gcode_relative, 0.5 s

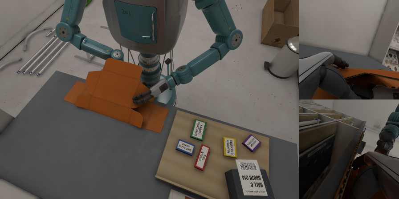R 414 23 773, 92 1 -39, 2 100 6, 96, tips 14 -9 122, 21 102 125, 4 107 125. L 379 99 826, 9 -88 -46, -98 0 -19, 96, tips 15 12 123, 21 -106 124, 5 -112 124. Base. Camera 797 321 1499, -49 -20 -85, -34 94 -3

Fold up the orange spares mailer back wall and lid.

T1 G91 G1 X0.2 Y0.2 Z0.6 A-0.1 B-0.9 C0.1 S83.2
T2 G91 G1 X72.9 Y-0.5 Z52.0 A0.4 B11.5 C0.1 S96.0
T2 M100 (middle) 0.3 1.4 -0.7
